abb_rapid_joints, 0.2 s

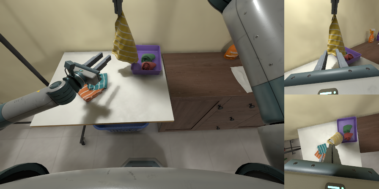R joints 104 0 -77 63 88 -96 80, 706 100 1208, 22 11 -97, -25 -95 -17, 2. L joints 34 58 -57 136 -14 -46 73, 617 184 1040, 91 -41 -12, -41 -91 0, 36. Torso joints 731. Base. Head 0 56. Camera 127 2 1444, 56 0 -83, 0 -100 0
T_ROB_R: MoveAbsJ [103.8,0.3,-77.0,63.5,88.2,-96.2,79.8], vmax, fine, tool0;
T_ROB_R: g_MoveTo 1.7;
T_ROB_L: MoveAbsJ [34.0,57.8,-56.5,136.2,-13.6,-45.8,72.6], vmax, fine, tool0;
T_ROB_L: g_MoveTo 35.7;
Set_torso [731.1];
Set_base [0.0,0.0,0.0];
Set_head [0.0,56.0];

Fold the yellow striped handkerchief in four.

T_ROB_R: MoveAbsJ [103.9,0.1,-77.1,63.2,88.4,-96.6,72.0], vmax, fine, tool0;
T_ROB_R: g_MoveTo 0.0;
Set_base [-0.1,-0.1,0.0];
Set_head [0.2,55.8];
